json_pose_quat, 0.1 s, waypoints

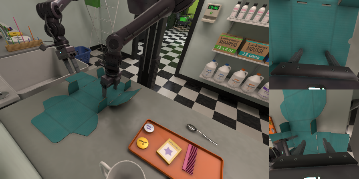R 568 -141 103, 4 43 -90, 0 -90 -43, 60. L 500 46 16, 0 -14 -99, -100 1 0, 80. Base. Camera 914 422 475, -69 -37 -62, -53 84 9
{"right": {"position": [0.568, -0.141, 0.103], "rotation": [0.219, -0.976, 0.005, -0.018], "gripper": 0.060}, "left": {"position": [0.500, 0.046, 0.016], "rotation": [0.050, 0.701, -0.710, 0.049], "gripper": 0.080}, "base": [0.000, 0.000, 0.000]}

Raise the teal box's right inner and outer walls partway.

{"right": {"position": [0.542, -0.187, 0.104], "rotation": [0.220, -0.975, 0.005, -0.013]}, "left": {"position": [0.499, 0.047, 0.001], "rotation": [0.053, 0.702, -0.709, 0.051]}}
